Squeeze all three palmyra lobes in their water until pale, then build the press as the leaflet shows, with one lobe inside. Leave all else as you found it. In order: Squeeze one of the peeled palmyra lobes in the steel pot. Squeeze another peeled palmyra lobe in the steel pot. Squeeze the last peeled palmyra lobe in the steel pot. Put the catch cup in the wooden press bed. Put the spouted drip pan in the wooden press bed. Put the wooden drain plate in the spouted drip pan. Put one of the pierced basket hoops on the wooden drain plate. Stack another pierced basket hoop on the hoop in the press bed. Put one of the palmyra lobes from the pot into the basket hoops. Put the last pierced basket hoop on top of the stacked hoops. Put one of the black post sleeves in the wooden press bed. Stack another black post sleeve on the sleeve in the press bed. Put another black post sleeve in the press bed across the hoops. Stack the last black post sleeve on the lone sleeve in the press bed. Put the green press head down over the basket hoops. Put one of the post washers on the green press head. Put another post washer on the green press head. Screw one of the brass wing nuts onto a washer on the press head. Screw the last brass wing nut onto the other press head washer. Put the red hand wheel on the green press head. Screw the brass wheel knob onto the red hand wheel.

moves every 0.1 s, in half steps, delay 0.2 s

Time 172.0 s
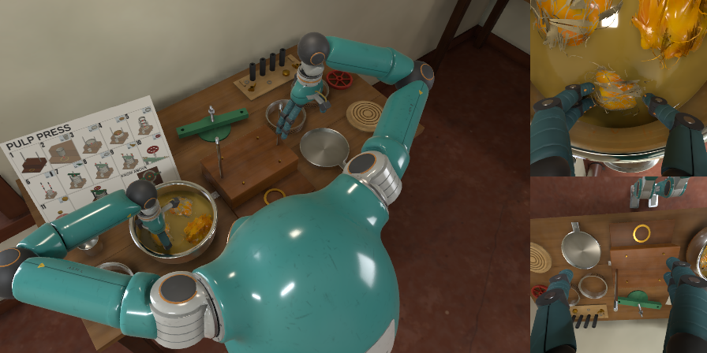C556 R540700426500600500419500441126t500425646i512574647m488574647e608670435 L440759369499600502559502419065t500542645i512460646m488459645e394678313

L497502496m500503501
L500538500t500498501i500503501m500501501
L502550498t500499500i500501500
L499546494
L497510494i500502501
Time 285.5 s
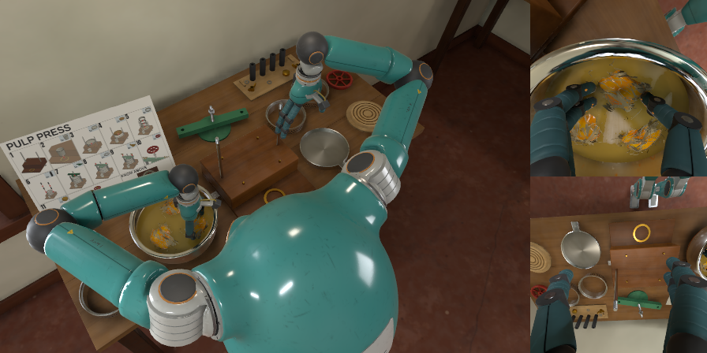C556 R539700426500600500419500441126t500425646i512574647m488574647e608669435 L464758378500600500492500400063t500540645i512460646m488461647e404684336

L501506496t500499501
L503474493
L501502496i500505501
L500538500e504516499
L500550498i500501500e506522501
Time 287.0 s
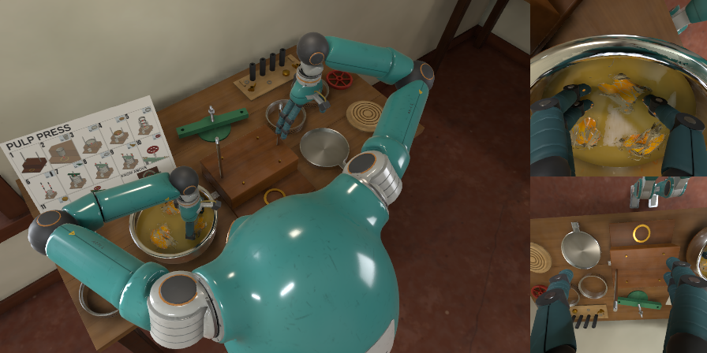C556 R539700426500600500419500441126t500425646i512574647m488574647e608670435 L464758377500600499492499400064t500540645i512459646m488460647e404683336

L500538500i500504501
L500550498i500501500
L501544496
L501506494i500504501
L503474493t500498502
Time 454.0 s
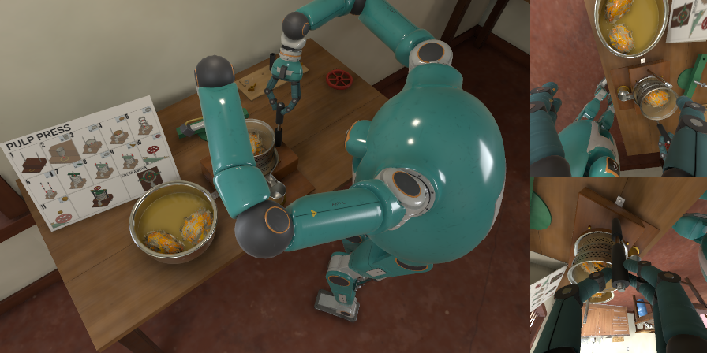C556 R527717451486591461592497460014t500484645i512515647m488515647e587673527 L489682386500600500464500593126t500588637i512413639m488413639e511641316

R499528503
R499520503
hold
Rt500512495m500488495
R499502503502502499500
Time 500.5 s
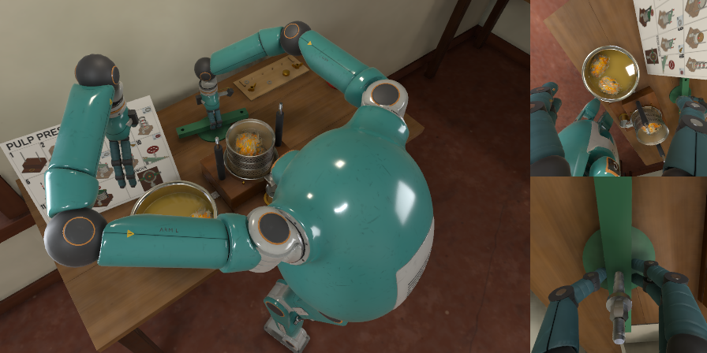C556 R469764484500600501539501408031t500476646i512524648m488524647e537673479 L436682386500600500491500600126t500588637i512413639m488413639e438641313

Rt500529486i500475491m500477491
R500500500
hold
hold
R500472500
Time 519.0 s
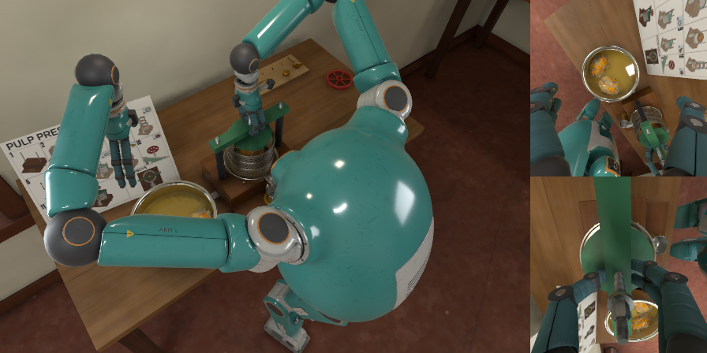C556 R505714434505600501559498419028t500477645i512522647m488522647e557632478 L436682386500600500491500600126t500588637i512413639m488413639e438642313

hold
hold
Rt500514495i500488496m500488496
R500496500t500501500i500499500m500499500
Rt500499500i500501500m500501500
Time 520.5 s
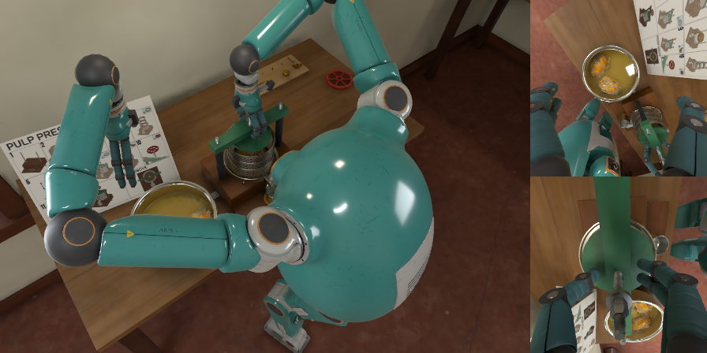C556 R504714434505600501559498419051t500465645i512534647m488534647e557632478 L436682386500600500491500600126t500588637i512413639m488413639e438642313

R500468500e511480491
R500442500
R503418500
R503412500
R503418500e521468484
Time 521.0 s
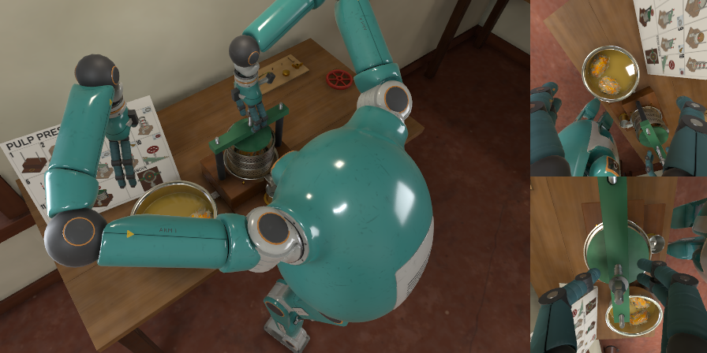C556 R504702434505600501559498419052t500465645i512534647m488534647e560627477 L436682386500600500491500600126t500588637i512413639m488413639e438642313

R500434500e514474486
R499448499
R500472500
R500486500
hold
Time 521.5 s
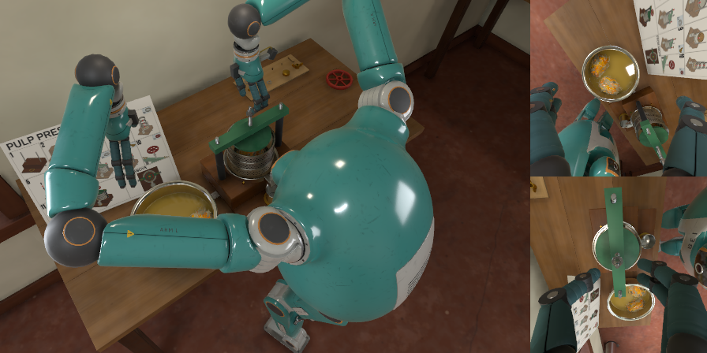C556 R504687434505600502559498419052t500465645i512534647m488534647e564622474 L436682386500600500491500600126t500588637i512413639m488413639e438641313

R500500500
hold
hold
hold
R500502500
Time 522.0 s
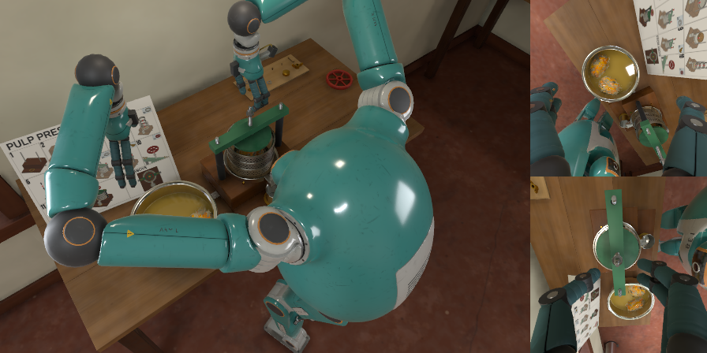C556 R504686434505600502559499419052t500465645i512534647m488534647e564622474 L436682386500600500491500600126t500588637i512413639m488413639e438641313

hold
hold
hold
Rt500497501i500502500m500502500
Rt500488503i500512502m500512502
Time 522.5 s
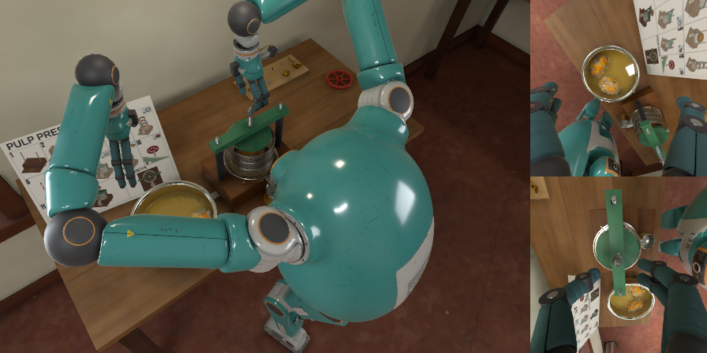C556 R504686434505600502559499419052t500465645i512534647m488534647e564622474 L436682386500600500491500600126t500588637i512413639m488413639e438641313

Rt500477504i500526503m500526503
Rt500467500i500531501m500530501
Rt500471498i500529498m500529498
Ri500518497
Rt500490497
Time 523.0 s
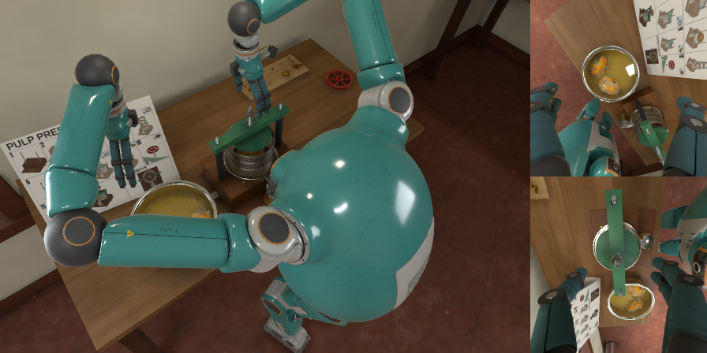C556 R504686434505600502559498419113t500434648i512564649m488564649e564622474 L436682386500600500491500600126t500588637i512413639m488413639e438641313

hold
Rt500498499
Rm500501499 B499499501
B498495504
B495489509
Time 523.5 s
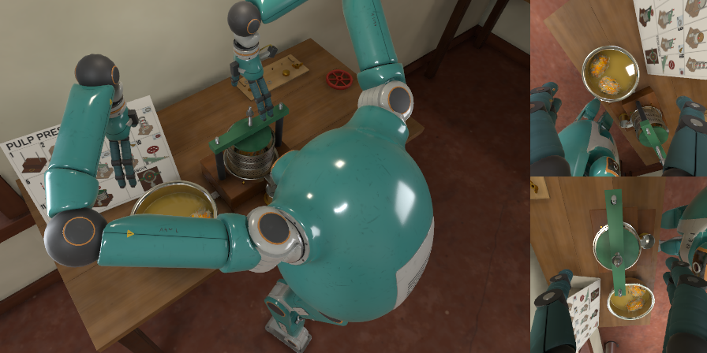C556 R504686434505600502559498419126t500424645i512573647m488573647e564622474 L436682386500600500491500600126t500588637i512413639m488413639e438641313

R503500503 B492483515
B490477519
B488472522
B487469525
B486467528
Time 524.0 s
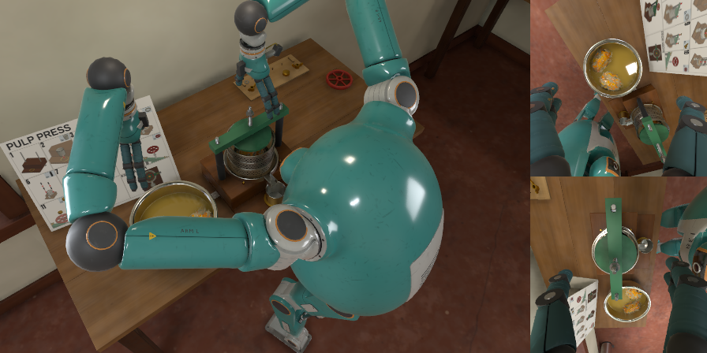C556 R510686436505600502563499423126t500424645i512573647m488574646e567622479 L444682384500600500485500599126t500588637i512413639m488413639e451641311

B485465530
B484463531
B484463531
B485465530
B486467527
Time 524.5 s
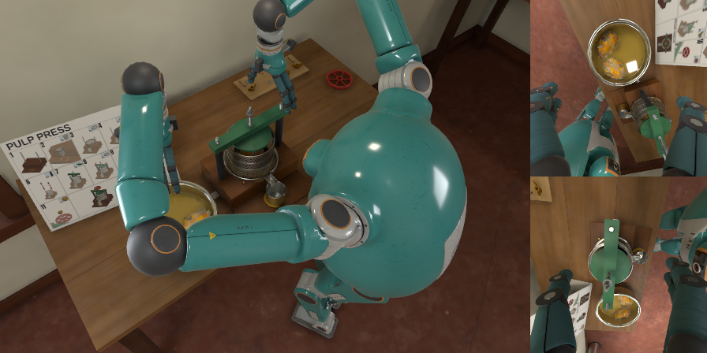C556 R520686440505600503572499430126t500424645i512573647m488574646e572622489 L461682381500600500474500597126t500588637i512413639m488413639e475641309

B487470525
B489474522
B491478518
B492483514
B495489509
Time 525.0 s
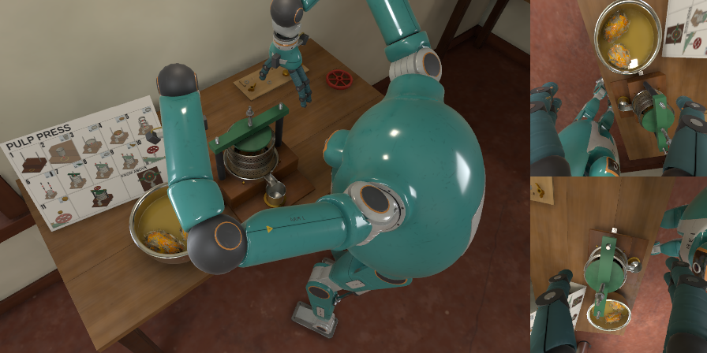C556 R529686444504600503577499437126t500424645i512573647m488574646e576622498 L475682380500600500466500594126t500588637i512413639m488413639e495641309

B498496504
hold
hold
hold
hold
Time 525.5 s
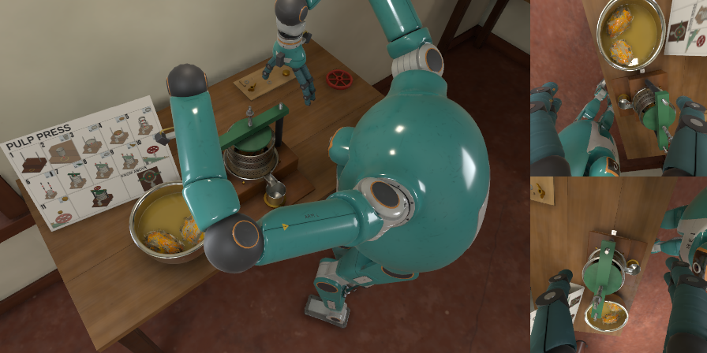C556 R529686445504600503578498438126t500424645i512573647m488574646e576622499 L476682379500600500464500593126t500588637i512413639m488413639e499641310

R496506525500506500500t500503500i500498499m500497500
R488512551500514500500t500511500i500490499m500489500
R480518578500522500500t500512500i500489499m500488500
R475520597501528502500t500511500i500489500m500488500e532524539
R473524610499532503500t500508500i500488500m500489500e534526538
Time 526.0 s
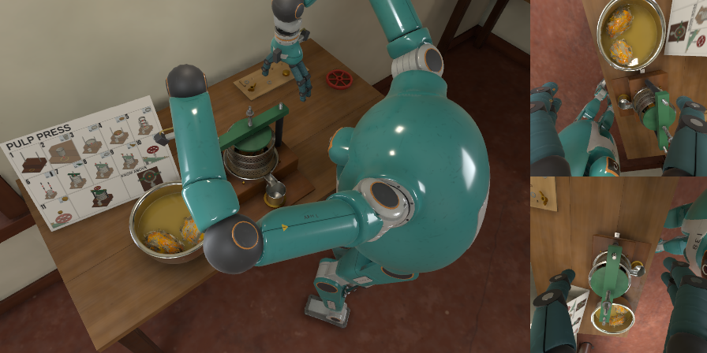C556 R527689454504600502572499431114t500433646i512565647m488565647e579625504 L477682379500600500464500593126t500588637i512413639m488413639e499641310

R472524613499532503500t500507500i500488500m500488500e532526535
R472526613501532502500t500506500i500488500m500488500e527526531
R473524610501532502500t500506500i500488499m500488499e521524525
R473526610501532502500t500507500i500488494m500488494e515526522
R474530612501532502500t500508499i500488489m500488489e508526518
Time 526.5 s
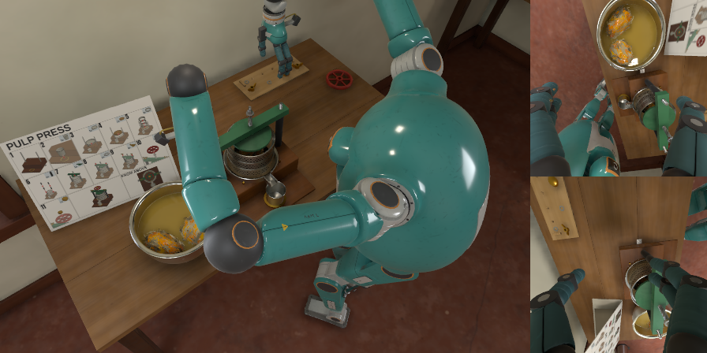C556 R520695484503600501549499413087t500444646i512548646m488548647e587632513 L477682380500600500464500593126t500588637i512413639m488413639e499641310

R479538609502534503500t500509499i500487485m500487485
R485548603502536503500t500509496i500489489m500489489
R492566595501530502500t500509493i500489494m500489494
R497576587501524502500t500510489i500491498m500492498
R503588577501520502500t500513487i500494499e502534515
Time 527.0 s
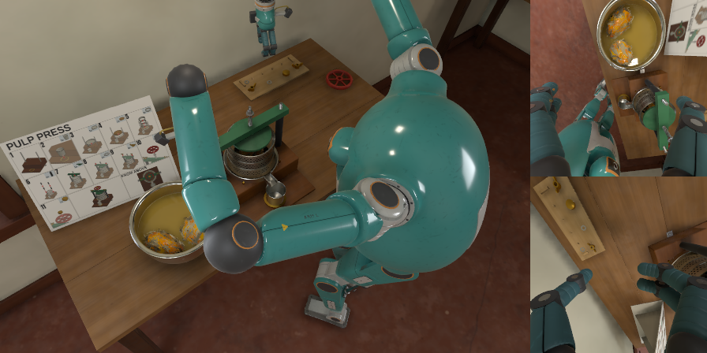C556 R515707512502600500521500402055t500457642i512529631m488529631e588640518 L477682380500600500464500593126t500588637i512413639m488413639e499641310

R511594567501520502500t500511491e501532513
R514598561501520502500t500508495i500499500
R515600558501520502500t500506498m500499500
R516600556501520502500t500505499
R516598556501520502500t500504500
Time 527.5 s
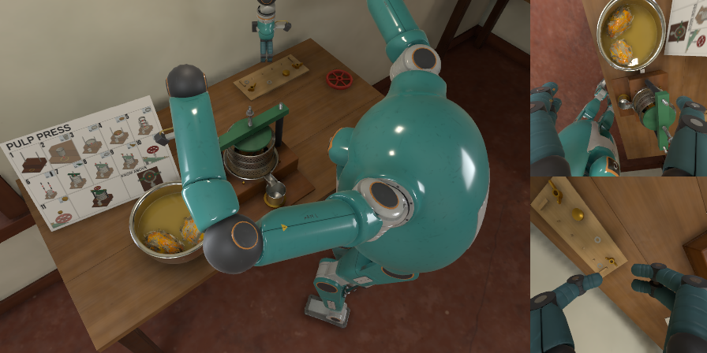C556 R518732531501600500502500400034t500472630i512523631m488524631e588651522 L477682379500600500464500593126t500588637i512413639m488413639e499641310

R514590549501518502500e490542506
R513578543498514501500e488538502
R510558533500510500500e489532501
R507544524500508500500e491524501
R501522511501504502500e496512500
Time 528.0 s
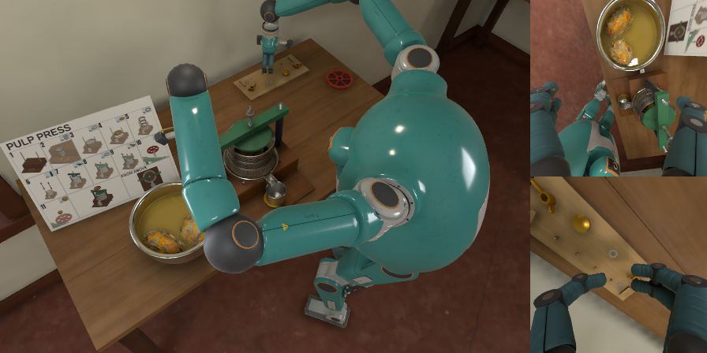C556 R521755543501600500487500401030t500476630i512523631m488523631e585663524 L477682380500600500464500593126t500588637i512413639m488413639e499641310

hold
R500498500
hold
R500504500
R502520499500502500500
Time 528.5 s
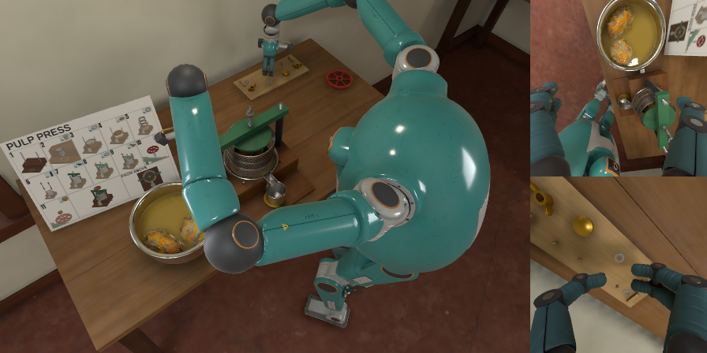C556 R522758545500600500485500401030t500476630i512523631m488523631e585664524 L477682379500600500464500593126t500588637i512413639m488413639e499641310

R502540496
R501552497
R500552500
R500542500
R502530499
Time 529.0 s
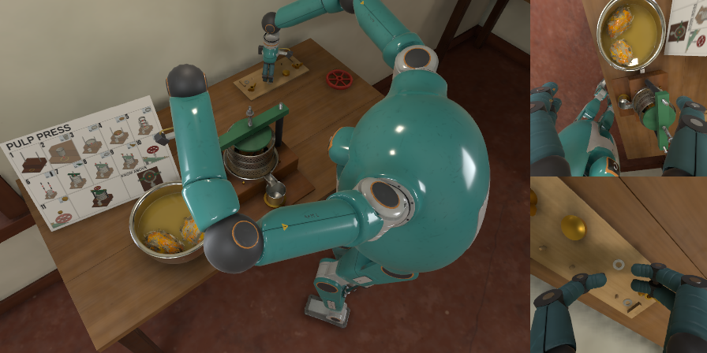C556 R522768544500600500484500401030t500476630i512523631m488523631e583670524 L477682380500600500464500593126t500588637i512413639m488413639e499641310

R500524500
R500518500
R500512500
hold
hold
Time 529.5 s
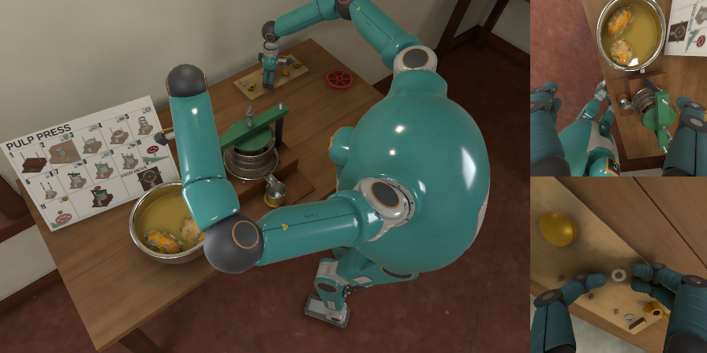C556 R522774544500600500484500401030t500476630i512523631m488523631e581674523 L477682380500600500464500593126t500588637i512413639m488413639e499641310

hold
hold
hold
hold
hold
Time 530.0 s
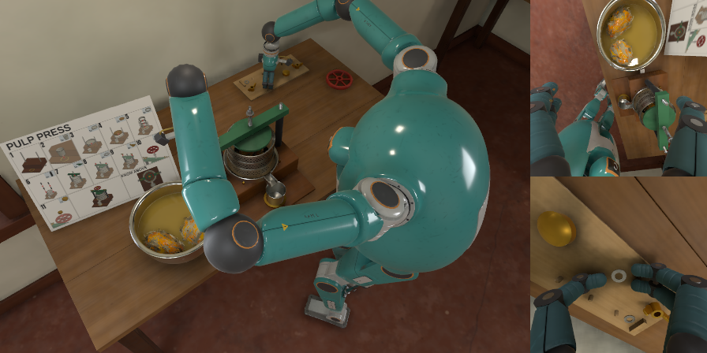C556 R522774544500600500484500401030t500476630i512523631m488523631e581674523 L477682380500600500464500593126t500588637i512413639m488413639e499641310

R500502500
hold
R500504500
hold
hold
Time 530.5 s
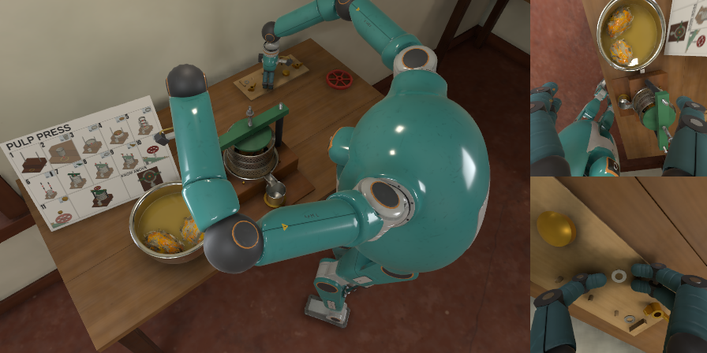C556 R522774544500600500484500401030t500476630i512523630m488523631e581674523 L477682379500600500464500593126t500588637i512413639m488413639e499641310

Rt500504500i500495500m500495500
hold
Rm500495500
Rt500503500i500495500m500495500
Ri500495500m500495500
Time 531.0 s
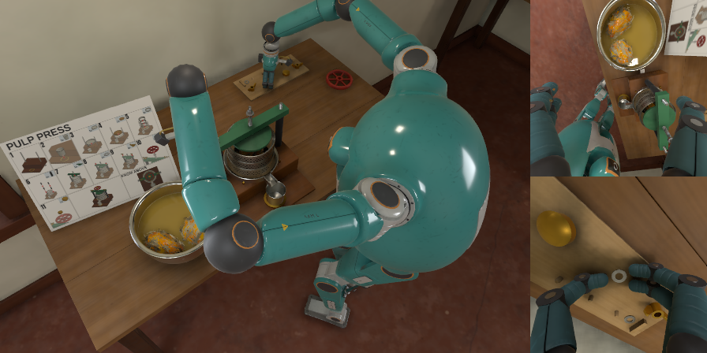C556 R522774544500600500484500401023t500479629i512519630m488519630e581675523 L477682379500600500464500593126t500588637i512413639m488413639e499641310

Rt500503500m500495500
Rt500503500i500495500m500495500
Rt500504500i500495500m500495500
Rt500504500m500495500
Rt500504500i500496500m500495500
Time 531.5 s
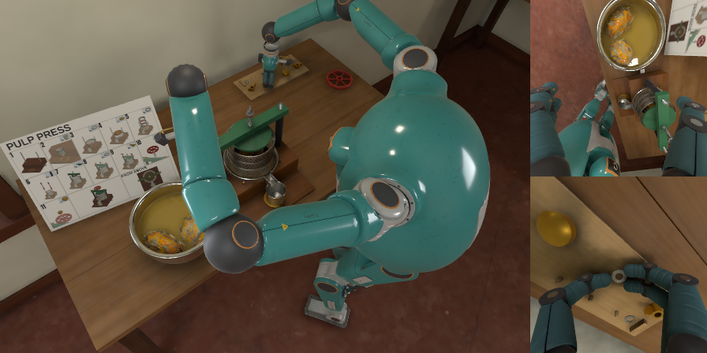C556 R522774544500600500484500401012t500483629i512513630m488512630e581675523 L477682379500600500464500593126t500588637i512413639m488413639e499641310

Rt500500499i500499500m500500499
R500502500t500502499i500499499m500499499
Rt500502498i500498498
Rt500504499i500497499m500497499
hold
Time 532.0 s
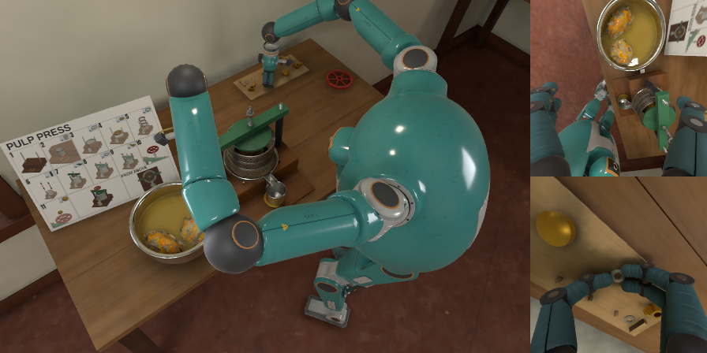C556 R522774544500600500484500401010t500484629i512511630m488511630e581675523 L477682379500600500464500593126t500588637i512413639m488413639e499641310

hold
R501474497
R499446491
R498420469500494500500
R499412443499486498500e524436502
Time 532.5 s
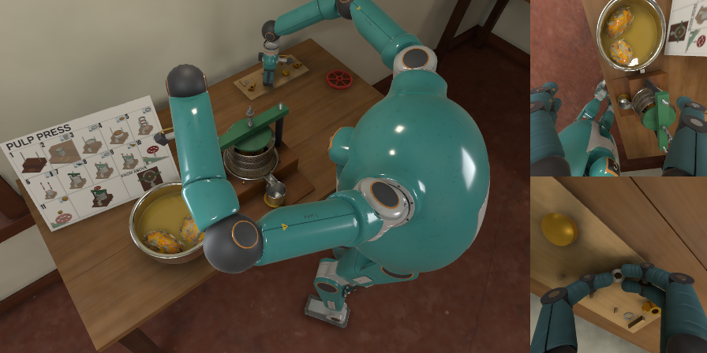C556 R522768543500600500484500401010t500484630i512511631m488511631e583671524 L477682380500600500464500593126t500588637i512413639m488413639e499641310

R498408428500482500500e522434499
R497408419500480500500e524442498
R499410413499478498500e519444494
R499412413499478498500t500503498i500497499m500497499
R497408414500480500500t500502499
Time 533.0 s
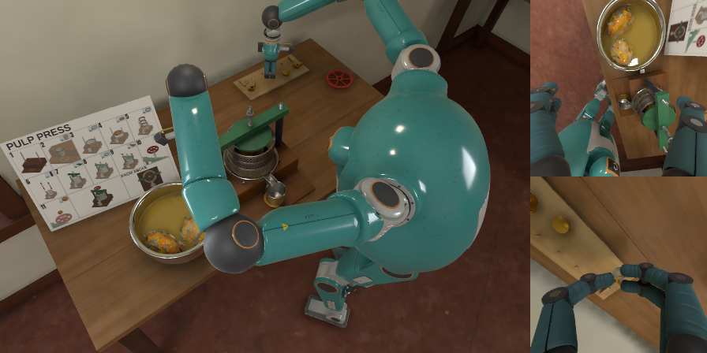C556 R522744524500600500501500400005t500487629i512509630m488508630e590654524 L477682380500600500464500593126t500588637i512413639m488413639e499641310

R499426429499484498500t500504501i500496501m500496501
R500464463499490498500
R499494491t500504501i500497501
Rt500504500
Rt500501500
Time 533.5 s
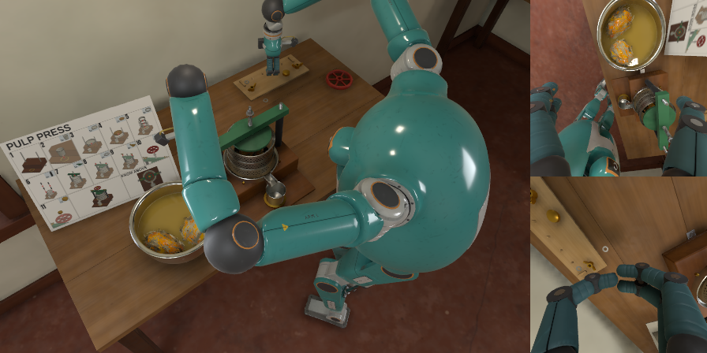C556 R522730510500600500513500401000t500491629i512505631m488505630e591648522 L477682379500600500464500593126t500588637i512413639m488413639e499641310

Rt500502499i500497499m500497499
R500504500500504500500t500501499i500498499m500498499
R498520508500514500500t500496500i500504500m500504500
R495538515500528500500t500488501i500512500m500512500
R494558522500544500500t500484500i500518500m500518500
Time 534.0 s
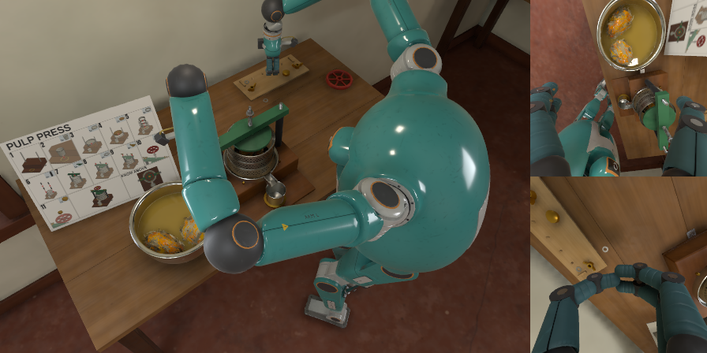C556 R521732511500600500508500400000t500493629i512504630m488504630e591648522 L477682379500600500464500593126t500588637i512413639m488413639e499641310

R492570526500554500500t500486500i500516500m500516500
R493576527500558500500t500492500
R493576527501558502500e476528498
R493568525501554502500e475524496
R493556520500544500500
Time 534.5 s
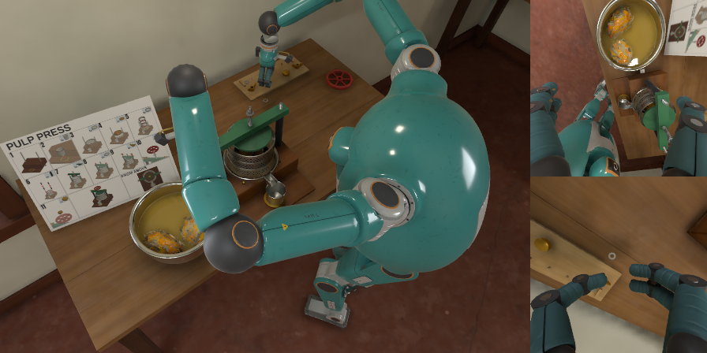C556 R519750517501600500461500408029t500476629i512522630m488522630e585656522 L477682380500600500464500593126t500588637i512413639m488413639e499641310

R496544516500534500500
R495528512499522503500
R499514505501510502500
hold
R500498500500500500500
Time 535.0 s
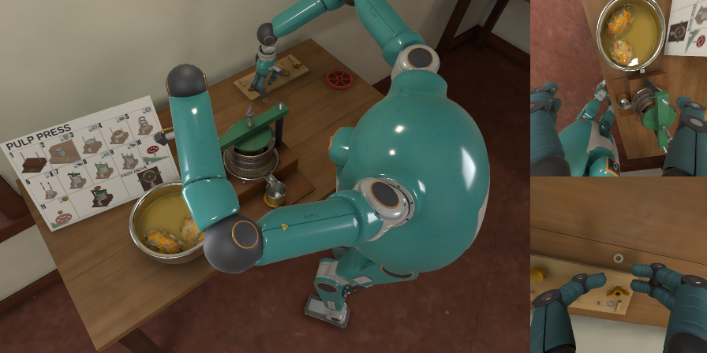C556 R518760521500600500437500422030t500476629i512523630m488523630e581661522 L477682380500600500464500593126t500588637i512413639m488413639e499641310

hold
hold
R500520500
R499542498
R501556497
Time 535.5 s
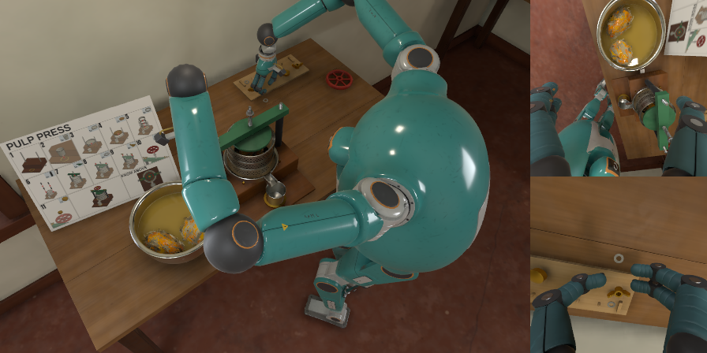C556 R518761521500600500437500422030t500476629i512523630m488523630e581662522 L477682379500600500464500593126t500588637i512413639m488413639e499641310

R500554500
R500542500
R500530500e488512495
R500522500
R500518500
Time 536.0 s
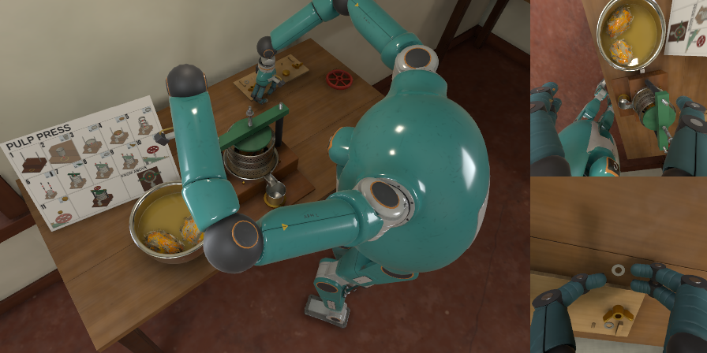C556 R518773521500600500437500422030t500476629i512523630m488523630e577669521 L477682380500600500464500593126t500588637i512413639m488413639e499641310

R500510500
hold
hold
hold
hold
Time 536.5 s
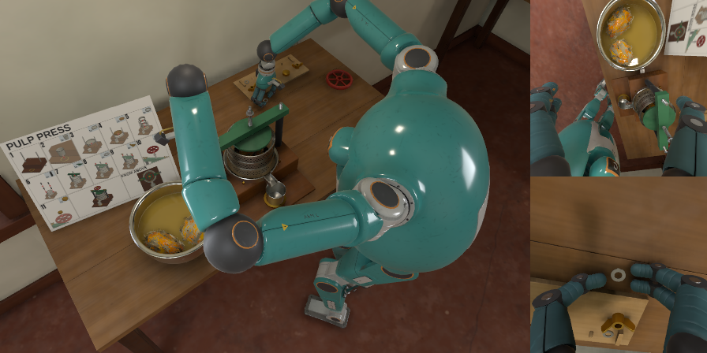C556 R518776521500600500437500422030t500476629i512523630m488523630e576670521 L477682380500600500464500593126t500588637i512413639m488413639e499641310

R500502500
hold
R500502500
R500502500
hold
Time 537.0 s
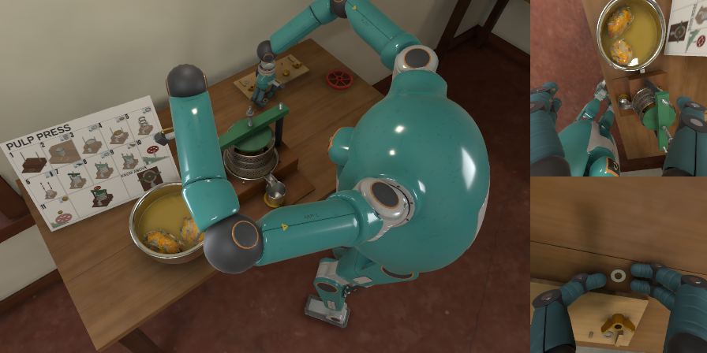C556 R518776521500600500437500422030t500476629i512523630m488523630e576670521 L477682380500600500464500593126t500588637i512413639m488413639e499641310

R500504500
hold
hold
hold
hold
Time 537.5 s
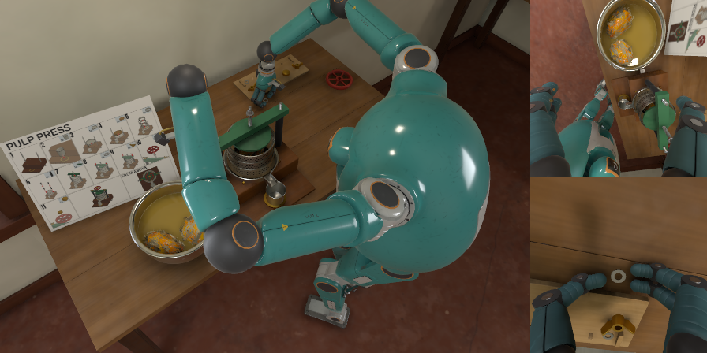C556 R518776521500600500437500422030t500476629i512523630m488523630e576671521 L477682379500600500464500593126t500588637i512413639m488413639e499641310

Ri500500501
hold
hold
Ri500501501
hold
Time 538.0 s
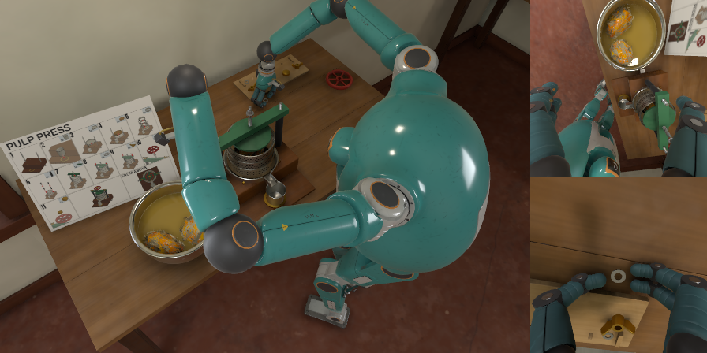C556 R518776521500600500437500422030t500476629i512522630m488523630e576671521 L477682379500600500464500593126t500588637i512413639m488413639e499641310

hold
Rt500505500i500495500m500496500
hold
Rm500496500
Rt500503500i500495500m500496500
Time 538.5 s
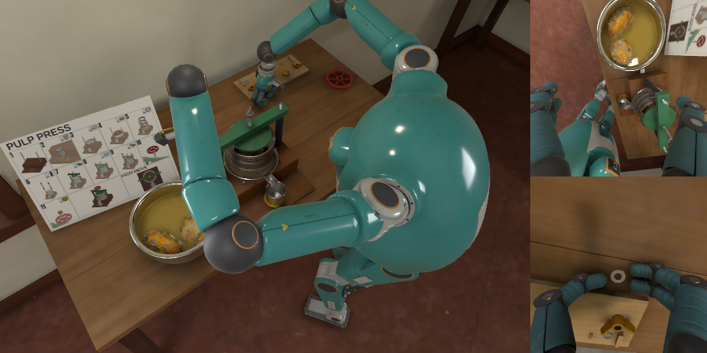C556 R518776521500600500437500422024t500479629i512520630m488520630e576671521 L477682379500600500464500593126t500588637i512413639m488413639e499641310

Ri500496500m500496500
Rt500502500i500496500m500496500
Rt500503500i500496500m500496500
Rt500503501i500496501m500496501
Rt500504501i500496501m500496501
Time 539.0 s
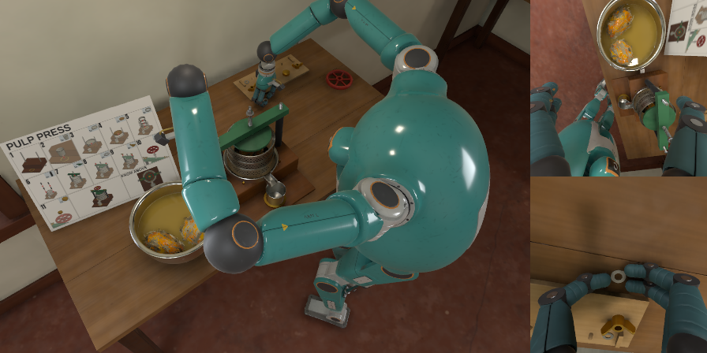C556 R518777521500600500437500422015t500482629i512514630m488515630e576671521 L477682379500600500464500593126t500588637i512413639m488413639e499641310

Rt500504500i500496500m500495500
Rt500504500i500495500m500495500
Rt500500499i500499499m500499499
R501502502t500502498i500498498m500498498
Rt500503498i500498498m500498498
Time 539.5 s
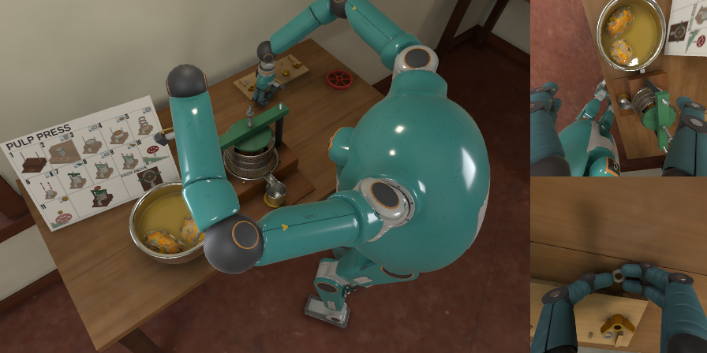C556 R518776521500600500438500422010t500485630i512511631m488512631e576671521 L477682379500600500464500593126t500588637i512413639m488413639e499641310

Rt500504498i500497499m500497499
hold
hold
hold
R500476500
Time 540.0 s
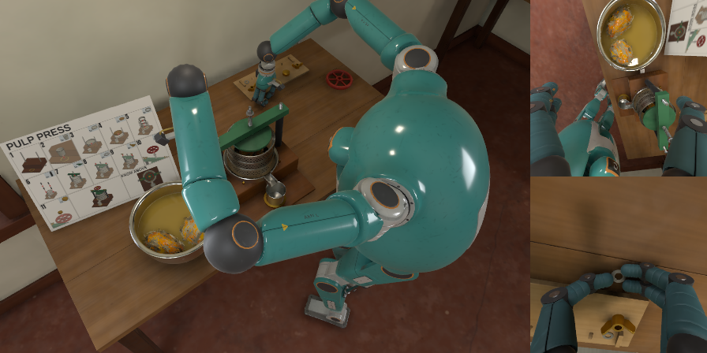C556 R518776521500600500438500422010t500485629i512511631m488512631e576671521 L477682379500600500464500593126t500588637i512413639m488413639e499641310

R499448498
R491426489500494500500
R487418477500486500500
R481414471500480500500e506452494
R480414470500478500500e499454491
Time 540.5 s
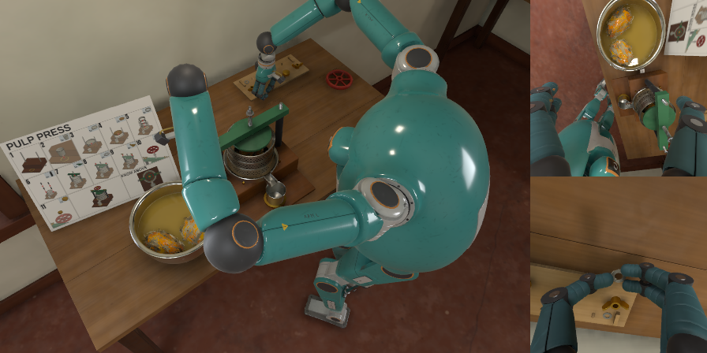C556 R517762519500600500441500419010t500485629i512511631m488512631e580663522 L477682380500600500464500593126t500588637i512413639m488413639e499641310

R478414466499478498500e499458489
R478416466499478498500e496462489
R477416467500478500500
R478414466500478500500
R483416462500478500500
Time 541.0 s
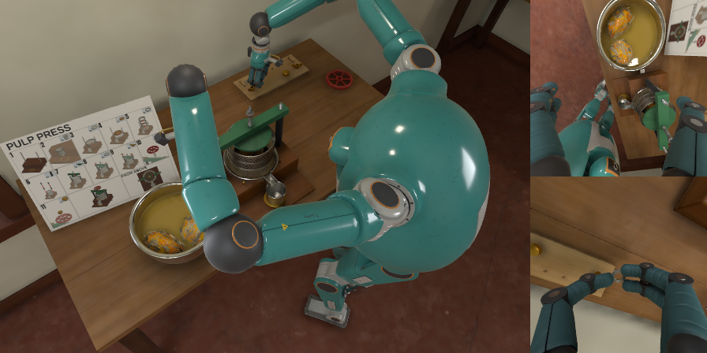C556 R511739510500600500459500409010t500485629i512511631m488512631e579652519 L477682380500600500464500593126t500588637i512413639m488413639e499641310

R484418456500476500500
R490424446499474498500e495464482
R495432438499472498500e491464480
R501438430502466499500
R509448423500460500500
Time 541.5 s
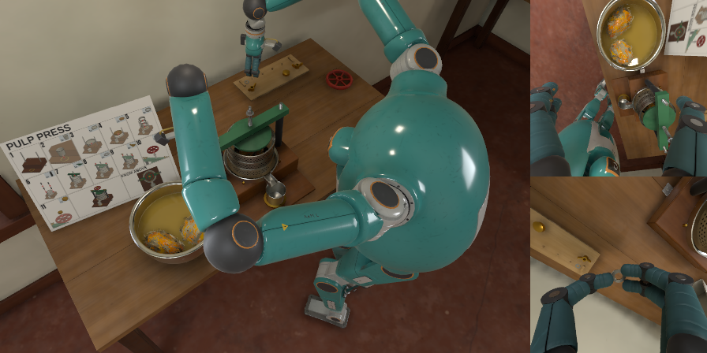C556 R507718497500600500481500402010t500485629i512511631m488512631e578643515 L477682380500600500464500593126t500588637i512413639m488413639e499641310

R515458418500458500500
R520466415500460500500
R524472413500460500500e488474479
R524476413499460498500
R525476412499462498500
